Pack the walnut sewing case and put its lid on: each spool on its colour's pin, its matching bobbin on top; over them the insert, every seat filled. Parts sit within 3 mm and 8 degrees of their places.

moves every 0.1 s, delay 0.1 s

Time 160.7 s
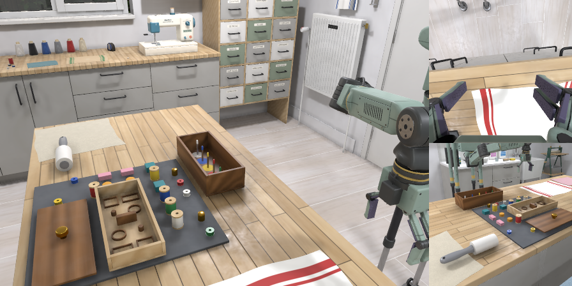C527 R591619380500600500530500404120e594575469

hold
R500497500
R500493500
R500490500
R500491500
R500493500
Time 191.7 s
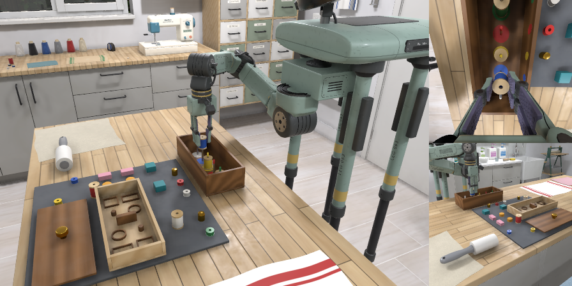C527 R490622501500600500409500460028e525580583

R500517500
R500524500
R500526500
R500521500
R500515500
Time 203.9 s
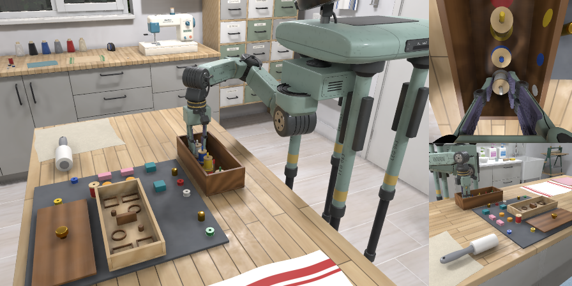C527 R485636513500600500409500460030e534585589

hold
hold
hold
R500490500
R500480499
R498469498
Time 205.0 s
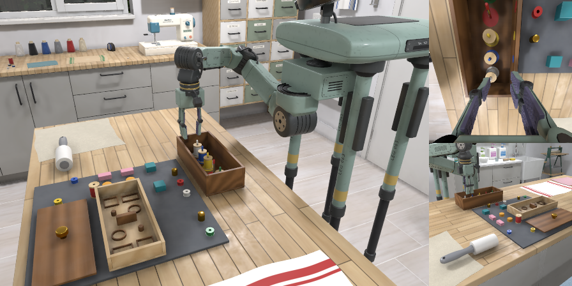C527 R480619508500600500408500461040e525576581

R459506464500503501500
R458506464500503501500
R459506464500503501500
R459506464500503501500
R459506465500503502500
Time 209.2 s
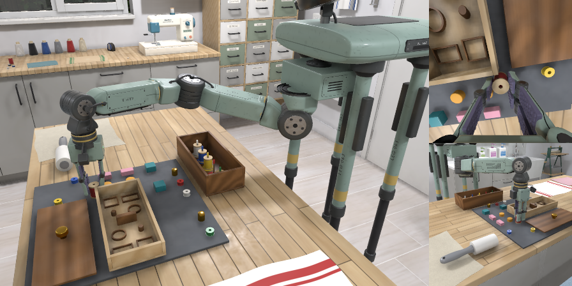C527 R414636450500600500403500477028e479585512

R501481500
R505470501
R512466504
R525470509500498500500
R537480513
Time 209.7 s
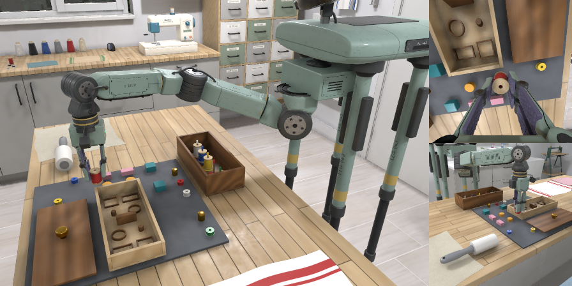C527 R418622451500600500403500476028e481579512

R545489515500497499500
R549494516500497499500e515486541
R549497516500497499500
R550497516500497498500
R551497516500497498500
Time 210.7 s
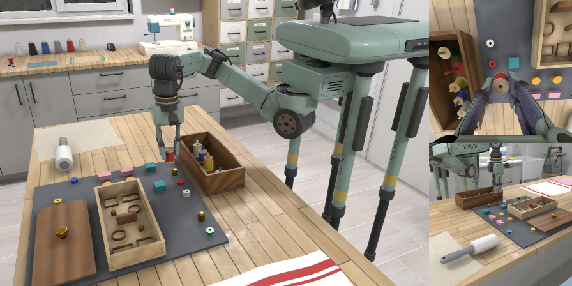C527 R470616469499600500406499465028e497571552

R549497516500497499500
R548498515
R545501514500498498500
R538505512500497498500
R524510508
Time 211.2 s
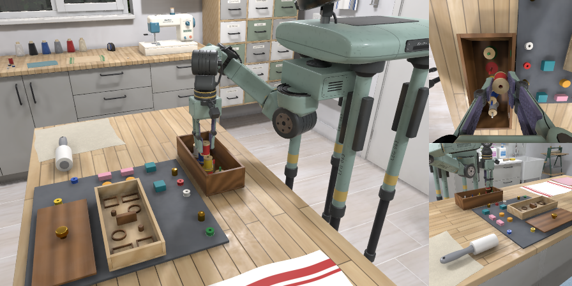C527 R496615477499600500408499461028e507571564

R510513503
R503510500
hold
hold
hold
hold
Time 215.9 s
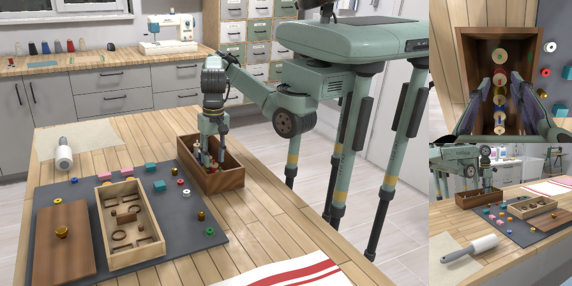C527 R500628478500600499408500460040e507577568

R471476486
R461489481
R458501478e481495474
R461509480
R467513484
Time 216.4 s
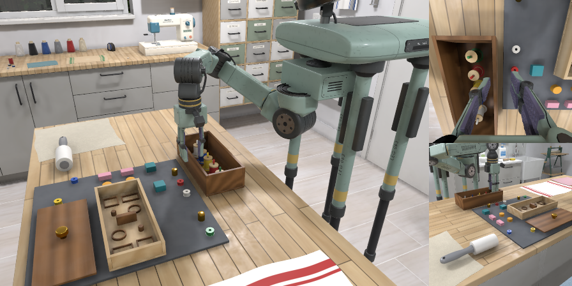C527 R482619469501600500408501460040e500573558

R480516490
R491516495
R498510499
hold
hold
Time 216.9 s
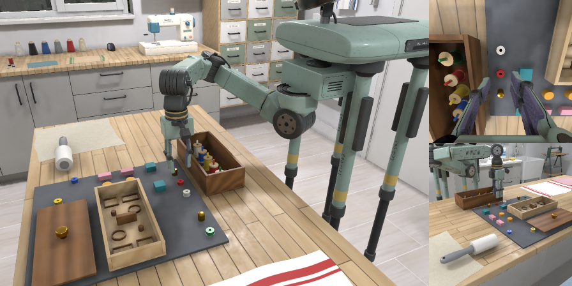C527 R474626465500600500408500460040e495575553

hold
hold
R500509500500500500493
R500518499
R500524499
R500525500
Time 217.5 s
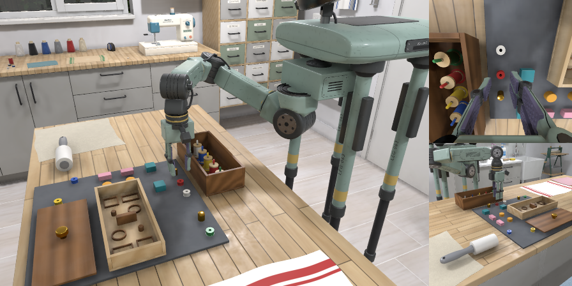C527 R474630465500600500408500460034e495577553

R500523500
R500517500
R500509500
R500503500
hold
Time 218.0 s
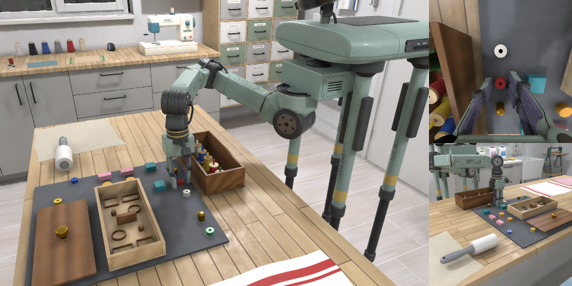C527 R474640465500600500408500460033e494581554

hold
R500500500500500500479
hold
hold
hold
hold
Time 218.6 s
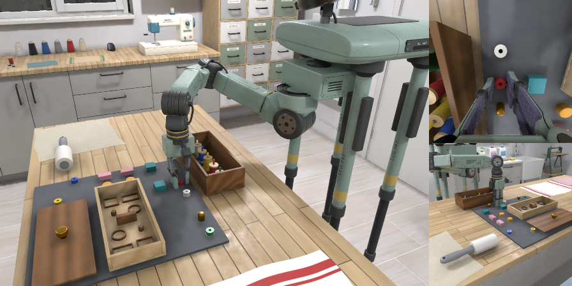C527 R474640465500600500408500460020e493581554

hold
hold
R500500500500500500504
hold
hold
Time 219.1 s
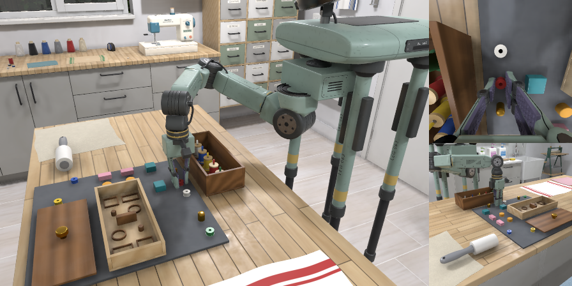C527 R474640465500600500408500460019e493581554

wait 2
R500491500
R500481500
R500470500
R503463501
R512462506
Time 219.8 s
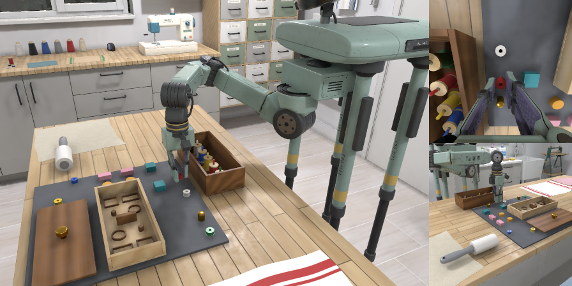C527 R474632465500600500408500460019e495578553

R523467512
R535480518
R543493522
R544503522
R539508519
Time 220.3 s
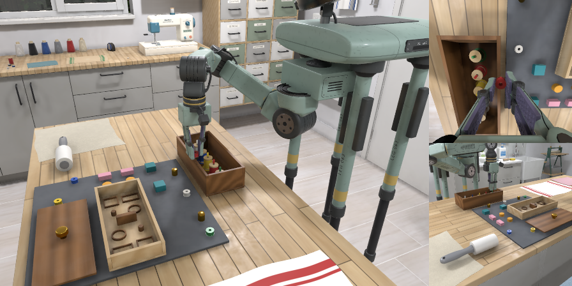C527 R489618473499600499408499460019e503572561

R525513512
R511516505
R503511501
hold
R500500501
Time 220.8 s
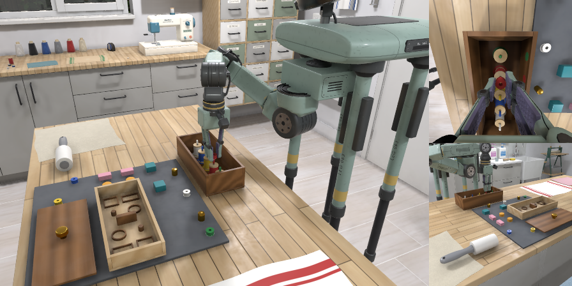C527 R500624478500600500408500460019e508575568

hold
hold
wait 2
R500501500
R501502500
R501504500
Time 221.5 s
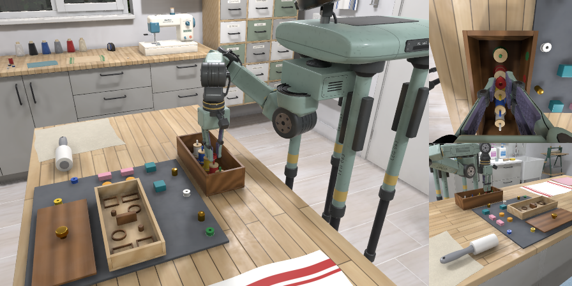C527 R500624479500600500408500460019e508575568

R500505500
R500505500
R500505500
R500505500
R500505500
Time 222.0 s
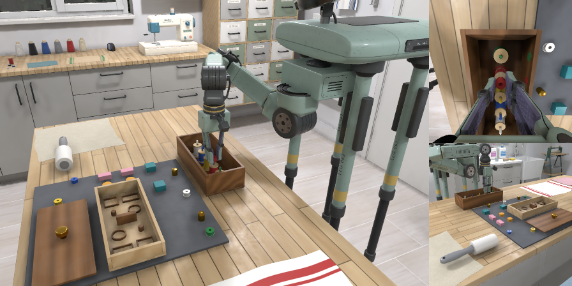C527 R500626479500600500408500460019e508576568

R500505500
R500505500
R500505500
R500505500
R500504500
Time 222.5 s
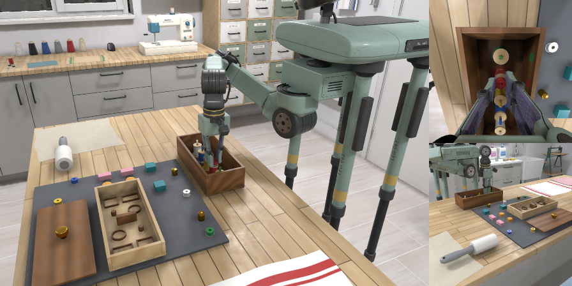C527 R500629478500600500408500460019e507577568

hold
hold
R500500500
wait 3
R500500500500500500512
hold
hold
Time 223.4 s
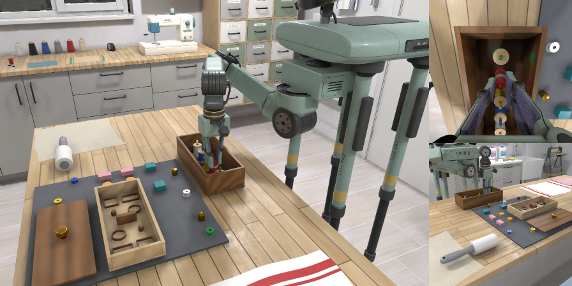C527 R500630478500600500408500460020e507577568

hold
hold
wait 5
R500499500
hold
hold
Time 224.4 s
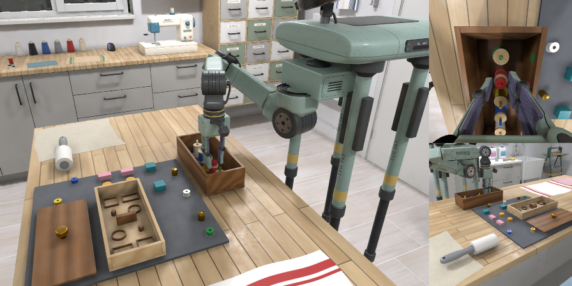C527 R500630478500600500408500460031e507577568

hold
R500493499
R498484497
R493478491
R488476484
R481484474
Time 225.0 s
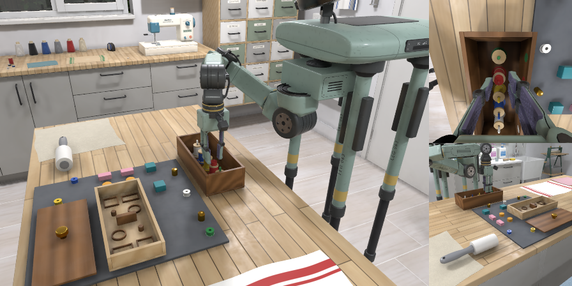C527 R499624477500600500408500460031e506575566

R475493466
R472499463
R472502463e471510463
R476507467e473516467
R481513474e482511475
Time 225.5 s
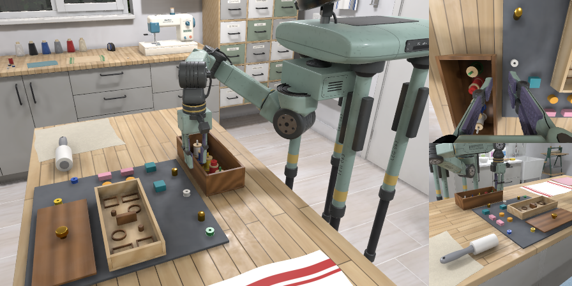C527 R486619459501600500408501460031e494572548

R488514485
R496514495
R499509499
hold
hold
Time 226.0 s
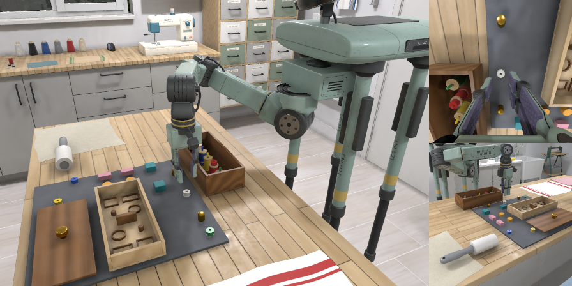C527 R481625452501600500408501460031e489576541

hold
hold
R500508500500500500503
R500517500
R500524500
R500526500
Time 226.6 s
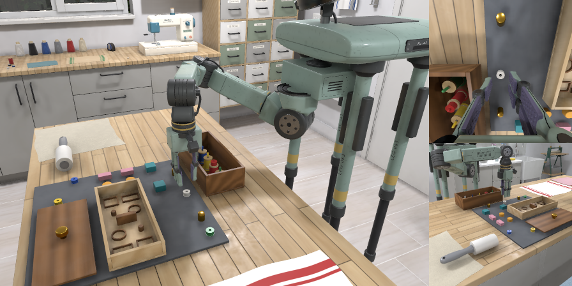C527 R480628452500600500408500460033e488577541

R500522500
R500517500
R500510500
hold
hold
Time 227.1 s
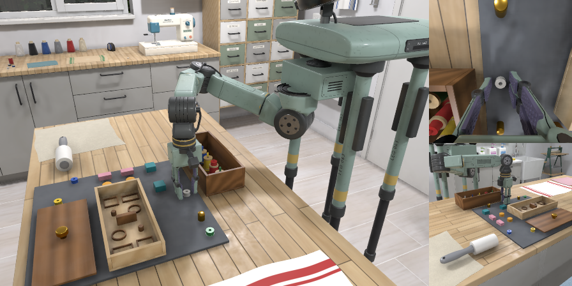C527 R480639452500600500408500460034e487582542

hold
R500500500500500500478
hold
hold
hold
hold
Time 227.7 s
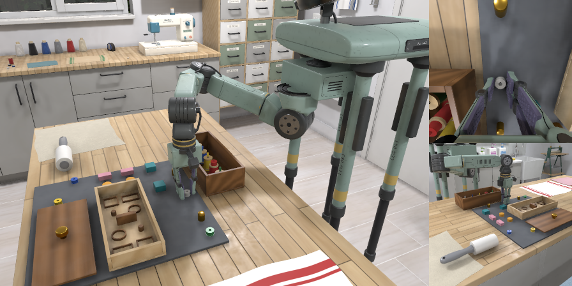C527 R480640452500600500408500460020e487582542

hold
hold
R500500500500500500504
hold
hold
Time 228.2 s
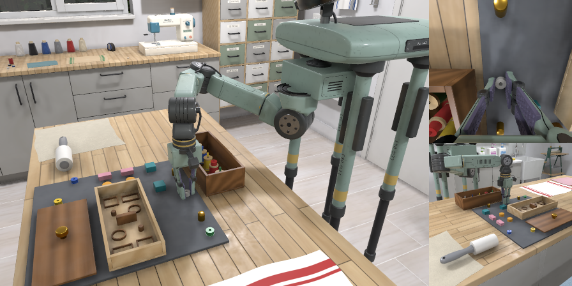C527 R480640452500600500408500460019e487582542

hold
hold
R500491500
R500482500
R500471501
R500464504
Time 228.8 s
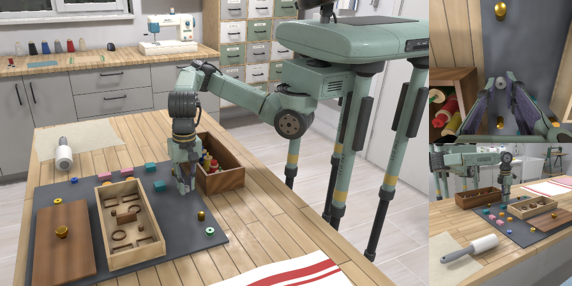C527 R480634452500600500408500460019e487580542

R501465515
R502471528
R503482540
R504492547
R504498550
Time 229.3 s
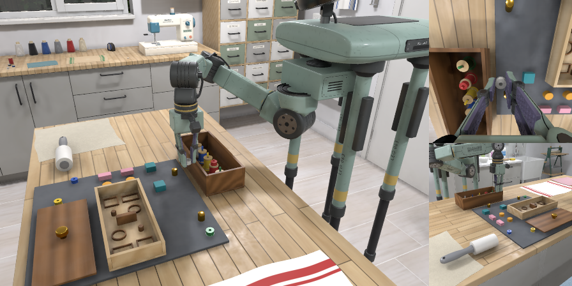C527 R481619465500600499408499460019e494575551

R504499552
R505499552e536504539
R505500553e543498538
R504499552e544501535
R504500551e547497530
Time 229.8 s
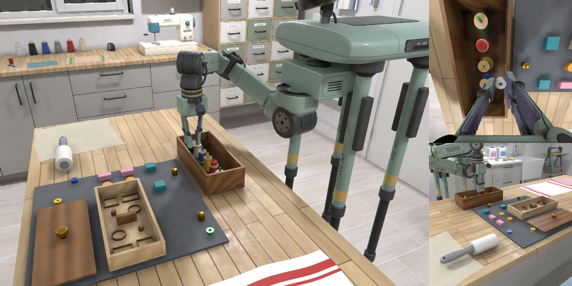C527 R484619493500600499408499460019e512579574

R504503547e544500526
R504507538
R502512523
R500514509e510500504
R499509502e507494501
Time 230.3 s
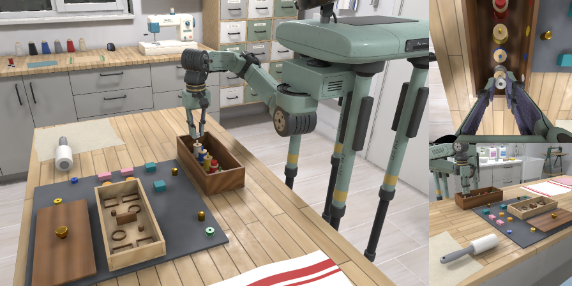C527 R485622513500600499408500460019e532582587

hold
R500500500
hold
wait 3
R500501500
R501502500
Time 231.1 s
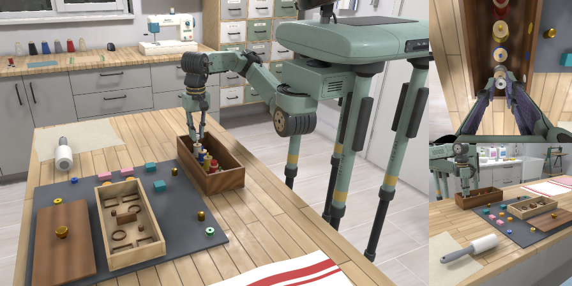C527 R485624513500600500408500460019e533581587

R501504500
R500505500
R500505500
R500505500
R500505500
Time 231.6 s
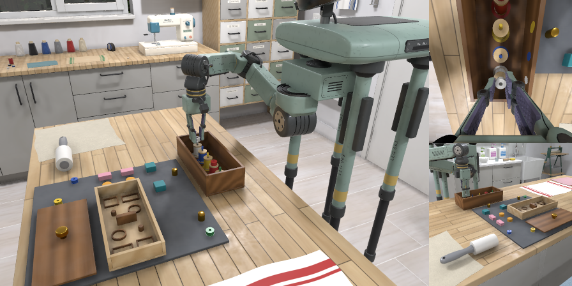C527 R485626513500600500408500460019e533582587

R500505500
R500505500
R500505500
R500505500
R500505500
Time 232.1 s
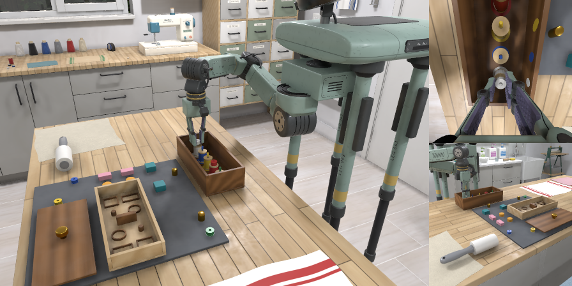C527 R485629513500600500408500460019e533583588

hold
R500501500
hold
hold
R500501500500500500512
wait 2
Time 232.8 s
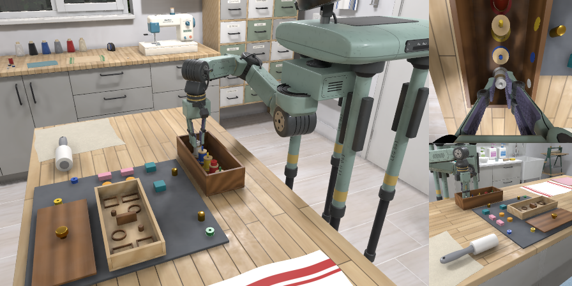C527 R485630513500600500408500460021e533584588

hold
hold
hold
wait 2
R500491499
R501481495
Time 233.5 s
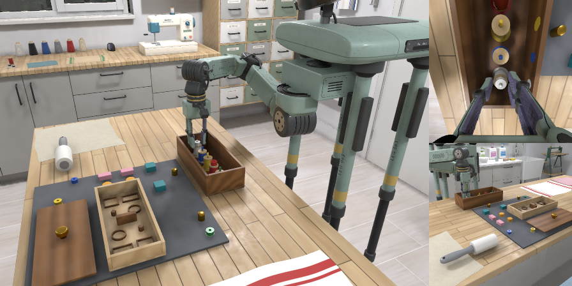C527 R485630513500600500408500460031e533584588

R502476483
R503476470
R505485458
R506494449
R507500445e460486467
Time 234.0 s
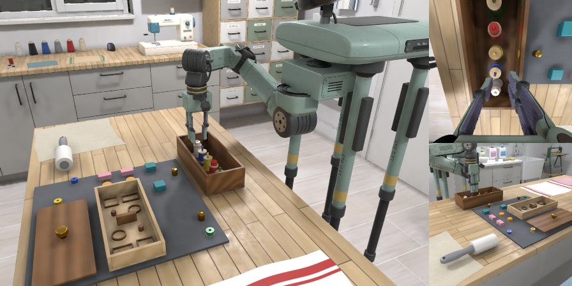C527 R487619498500600500408500460031e525575581

R507501444e456494464
R507501444e453502460
R507501445e457503457
R507501445e463499453
R506500445e464504450
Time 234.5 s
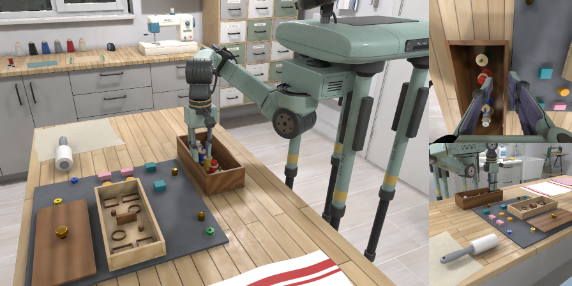C527 R491619471500600501408501460031e502571559

R506500445e469503448
R507501445
R507501446e480501447
R507500444e480508443
R506501444e486505443
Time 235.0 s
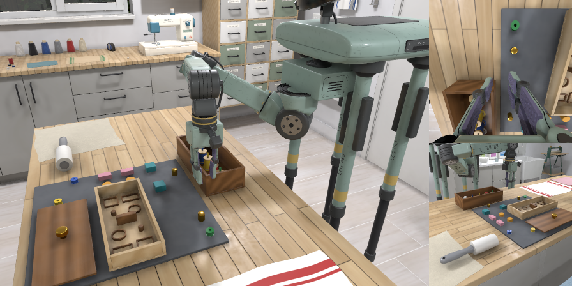C527 R495619438501600501408501460031e487571530

R506501446
R506504451
R505508458
R502513472
R500516488
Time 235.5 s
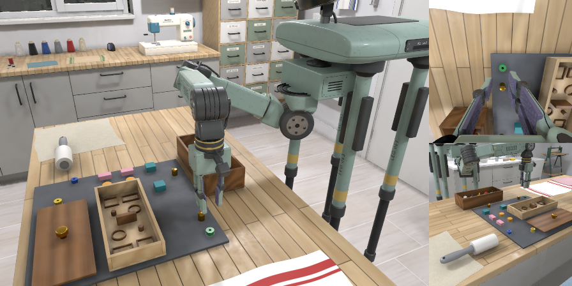C527 R499622412501600501408501460031e484572501

R499511498
hold
hold
hold
hold
R499508500500500500503
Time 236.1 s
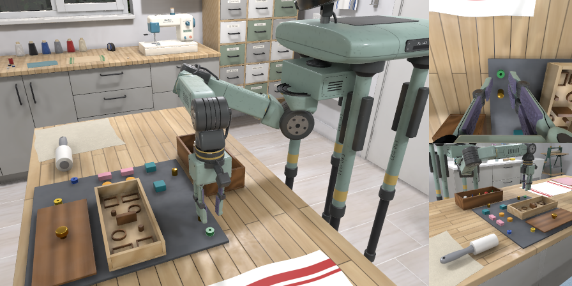C527 R499626410500600500408500460031e483574499

R499517500
R499524500
R500526500
R500523501
R500517500
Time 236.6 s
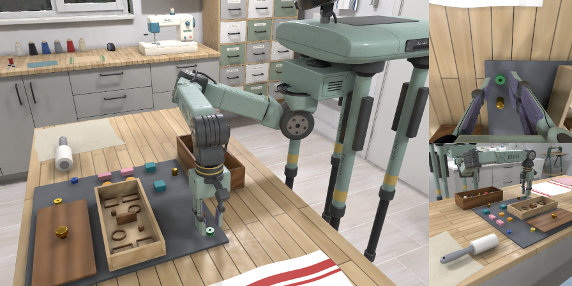C527 R498636410500600500408500460034e482578499

R500509500
hold
hold
hold
R500500500500500500478
hold
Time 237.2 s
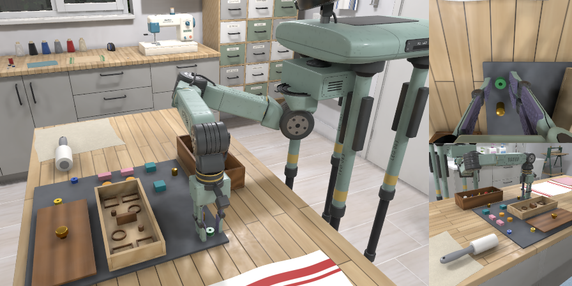C527 R498640410500600500408500460034e481580499

hold
hold
hold
hold
hold
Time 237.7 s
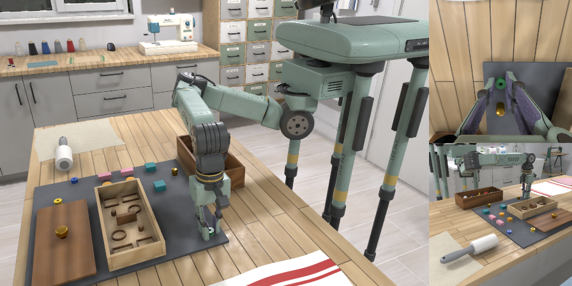C527 R498640410500600500408500460019e481580499

R500500500500500500504
hold
hold
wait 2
R500492500
R500482502
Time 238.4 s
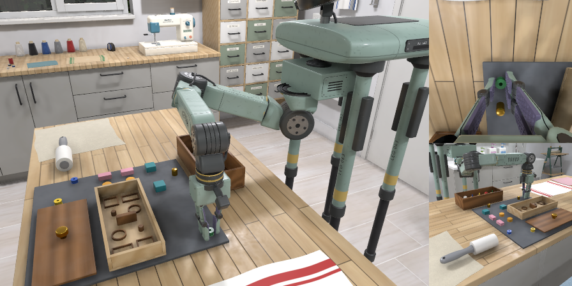C527 R498640410500600500408500460019e481580499

R501473510
R502469519
R504473532
R505481542
R506486547
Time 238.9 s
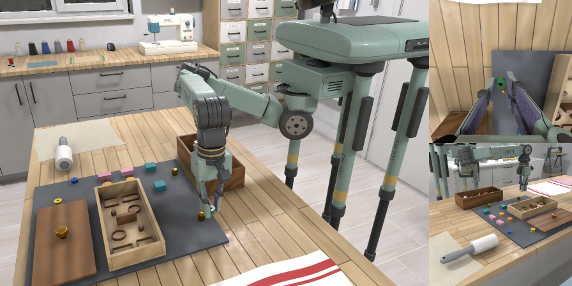C527 R499628416500600499408500460019e483573507

R506488549
R506489550
R506491550
R506493551
R507495551
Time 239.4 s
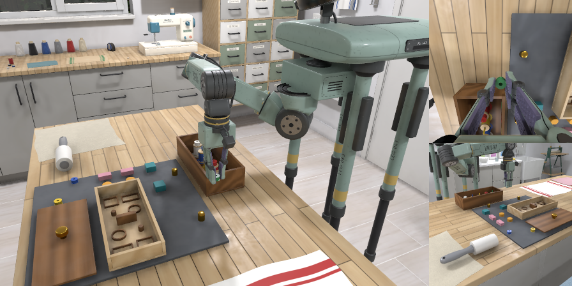C527 R502620445500600499408499460019e487573533

R506501545
R505507537
R503513524
R501514510
R500509502
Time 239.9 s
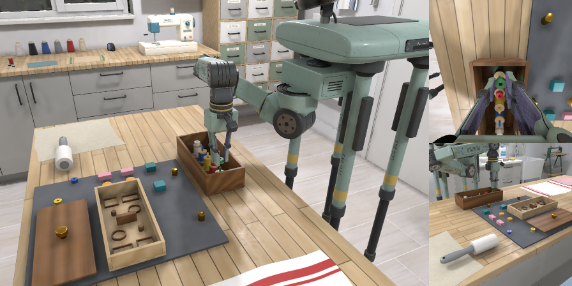C527 R505621466500600499408500460019e495579555

R500503500
hold
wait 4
R500501500
R500503501
R500504501
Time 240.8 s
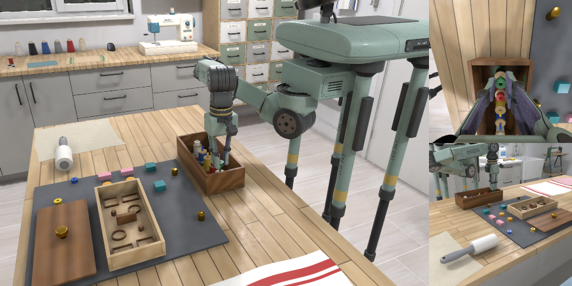C527 R505624467500600500408500460019e495580555

R500504500
R500505500
R500505500
R500505500
R500505500
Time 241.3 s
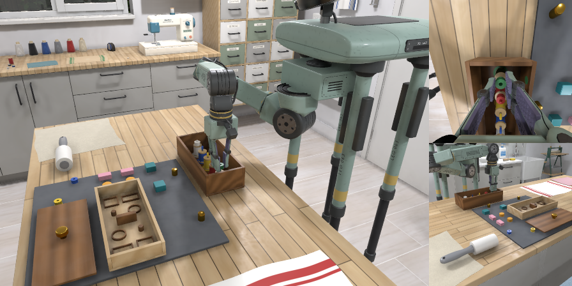C527 R505626467500600500408500460019e495581555

R500505500
R500505500
R500505500
R500505500
R499503500
